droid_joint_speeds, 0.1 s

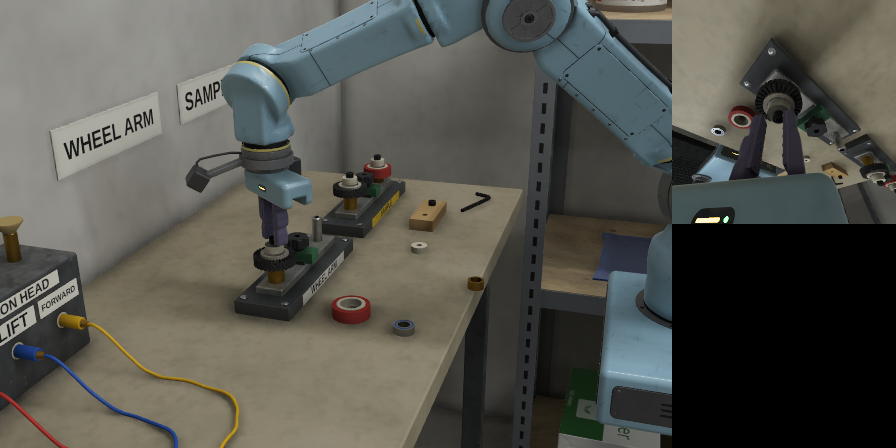R joints -39 44 -30 77 0 77 111, 613 231 954, 0 0 -100, 81 -59 0, 21. Torso joints 467. Camera 190 1119 1337, 33 -87 -36, -94 -34 -3

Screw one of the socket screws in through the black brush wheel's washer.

[0.29, -0.08, 0.59, -0.03, -0.40, -0.10, -1.79, 0.72, 0.000]
